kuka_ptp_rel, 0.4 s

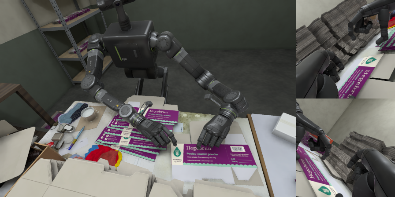R joints 81 -12 -83 54 -3 -3 70, 601 328 61, 35 66 -67, 31 59 75, 40, tips 15 9 115, 15 85 116, 7 43 74, -10 40 66, -21 39 60. L joints 24 47 19 86 95 -62 -52, 567 450 36, 49 -30 -82, -70 43 -57, 41, tips 14 -8 116, 15 -84 117, 6 -44 75, -10 -40 66, -22 -39 60. Torso joints 149. Camera 880 389 580, -68 -28 -67, -26 96 -14

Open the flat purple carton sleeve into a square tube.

R: GRIP(40.1)
L: PTP_REL {A1 1.76, A2 1.83, A3 -0.35, A4 1.06, A5 -0.21, A6 -0.80, A7 3.22}
L: GRIP(39.4)
L: SET_thumb({thumb_x 1.1, thumb_y -0.7, thumb_z 0.1})
